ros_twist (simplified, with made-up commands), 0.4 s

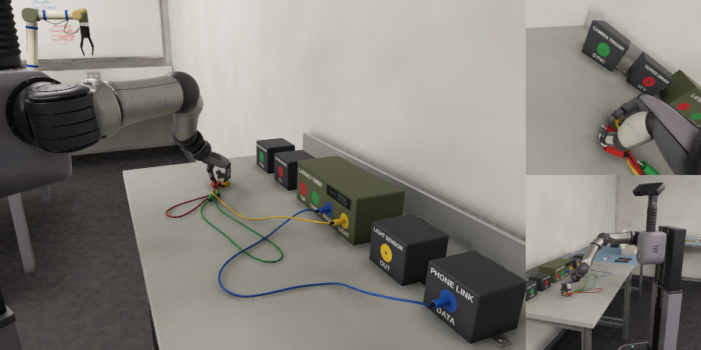R 623 50 833, 16 18 -97, 74 -67 0, 9, tips 13 24 105, 12 55 106, 6 36 62, -8 34 56. Base. Camera -256 -842 1292, 73 60 -33, 63 -78 -1

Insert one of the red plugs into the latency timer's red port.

twist: {linear: {x: -0.013, y: -0.012, z: 0.000}, angular: {x: -0.01, y: -0.01, z: -0.14}}
gripper: {position: 0.009}
thumb: {thumb_x: 0.000, thumb_y: 0.000, thumb_z: 0.000}
index: {index_x: 0.001, index_y: 0.000, index_z: 0.000}
middle: {middle_x: 0.000, middle_y: 0.000, middle_z: 0.000}
ring: {ring_x: 0.000, ring_y: 0.000, ring_z: 0.000}
cmd_vel: {linear: {x: 0.000, y: 0.000}, angular: {z: 0.000}}
